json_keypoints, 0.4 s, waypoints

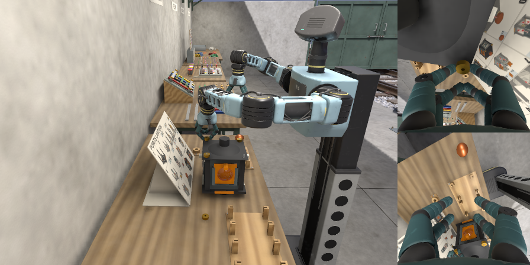R 327 -292 295, 1 0 -100, -93 38 -1, 38, tips 19 -27 131, 19 27 131, -19 27 131, -19 -27 131. L 489 -29 206, 4 -34 -94, 98 17 -2, 19, tips 19 16 130, 19 -19 131, -19 -5 126, -19 7 126. Base. Camera 492 1059 676, 2 -92 -39, -100 -2 0
{"right": {"points": [326.1, -291.6, 414.8, 353.6, -302.6, 295.0, 300.1, -280.9, 294.7], "thumb": [18.5, -27.0, 131.2], "index": [18.6, 26.9, 131.5], "middle": [-18.6, 26.8, 131.0], "ring": [-18.6, -26.6, 131.0]}, "left": {"points": [483.8, 11.3, 318.9, 507.9, -26.1, 205.8, 470.0, -32.8, 206.5], "thumb": [19.1, 15.8, 130.4], "index": [18.6, -18.9, 130.9], "middle": [-18.6, -5.5, 126.5], "ring": [-18.6, 6.6, 126.5]}, "base": [0.0, 0.0, 0.000]}

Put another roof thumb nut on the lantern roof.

{"right": {"points": [326.1, -292.9, 414.7, 353.8, -302.5, 294.8, 300.1, -281.4, 294.7], "thumb": [18.6, -27.0, 131.2], "index": [18.6, 26.8, 131.5], "middle": [-18.6, 26.7, 131.1], "ring": [-18.6, -26.1, 130.9]}, "left": {"points": [483.5, 11.5, 317.2, 504.5, -26.5, 204.2, 473.0, -32.0, 204.7], "thumb": [19.1, 15.0, 130.4], "index": [18.6, -17.3, 130.3]}, "base": [0.0, 0.1, 0.000]}
